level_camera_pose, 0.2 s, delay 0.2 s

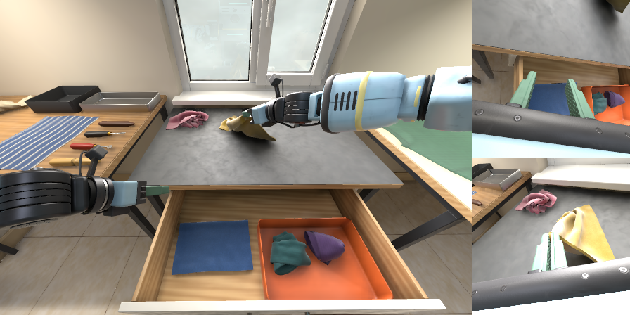R 38 270 521, -58 42 70, 78 3 63, 3. L -215 352 250, 38 72 58, 92 -31 -22, 47. Base. Head 0 43. Camera 611, 0 68 73, 100 0 0
R510568380442542570578503563003 L446588312538572558592469478047 B500500500 E500500

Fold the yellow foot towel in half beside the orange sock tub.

R510558376446546570578498562001 L447587314545566561590469468050
